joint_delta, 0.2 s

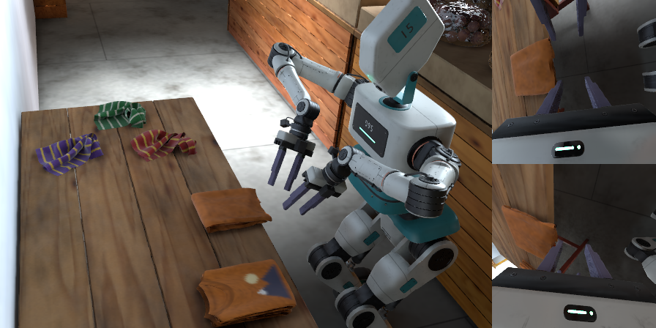R joints 111 42 -107 136 -112 59 7, 406 -53 829, 43 34 -83, -89 -1 -46, 56. L joints 113 47 -110 138 -111 57 4, 406 76 829, 44 -34 -83, -89 0 -46, 56. Torso joints 204. Base. Camera 1045 1348 1864, -29 -79 -53, -95 31 6

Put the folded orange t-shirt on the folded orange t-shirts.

R466491462521319515576500 L459493471519319512569500 B500500500
